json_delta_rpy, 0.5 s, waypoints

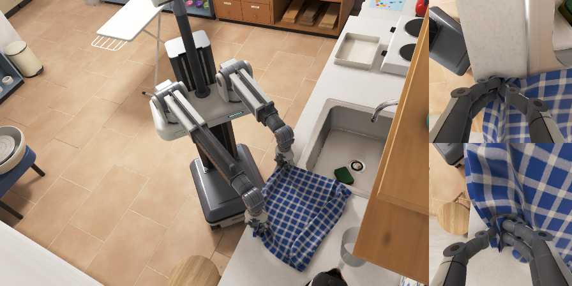R 737 14 927, 6 -1 -100, 49 87 2, 9, tips 0 -15 145, 12 11 146, -12 10 147. L 486 250 927, 1 0 -100, 82 57 1, 0, tips 0 5 145, 12 -8 146, -12 -9 146. Camera 1329 -107 2336, -62 4 -78, 28 94 -17

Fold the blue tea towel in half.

{"right": {"position": {"x": 0.8, "y": 0.5, "z": -0.1}, "rotation": {"roll": 0.6, "pitch": -0.4, "yaw": 0.5}, "grip": 0.00, "thumb": {"thumb_x": 0.0, "thumb_y": 6.9, "thumb_z": 0.3}, "index": {"index_x": 0.0, "index_y": -8.8, "index_z": 0.0}, "middle": {"middle_x": 0.0, "middle_y": -8.6, "middle_z": 0.1}}, "left": {"position": {"x": 0.6, "y": 0.2, "z": -0.1}, "rotation": {"roll": 0.0, "pitch": 0.0, "yaw": 0.1}, "thumb": {"thumb_x": 0.0, "thumb_y": -29.5, "thumb_z": -19.5}, "index": {"index_x": 0.0, "index_y": 22.5, "index_z": -11.6}, "middle": {"middle_x": 0.0, "middle_y": 23.4, "middle_z": -12.6}}}
